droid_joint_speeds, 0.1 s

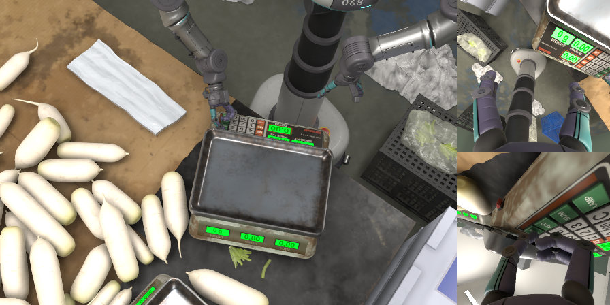R joints 162 98 -46 115 -52 36 -172, 256 -317 85, 80 6 -59, -34 87 -37, 0, tips 0 1 96, 8 8 72, -8 8 72. L joints 109 2 68 99 106 67 1, 273 -40 238, 0 0 -100, 0 -100 0, 83, tips 0 50 96, 8 -49 97, -8 -49 97. Torso joints 399. Camera 884 -440 1463, -37 9 -92, 14 99 4

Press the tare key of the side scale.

[-0.27, -0.78, -0.03, 0.61, -0.03, 0.43, 0.45, 1.00, 0.000, -0.001, 0.012, 0.000, 0.000, 0.000, 0.000, 0.000, 0.000, 0.00, 0.00, 0.00, -0.01, 0.00, 0.00, -0.01, 0.00, 0.000, 0.000, 0.000, 0.000, 0.000, 0.000, 0.000, 0.000, 0.000, 0.000]
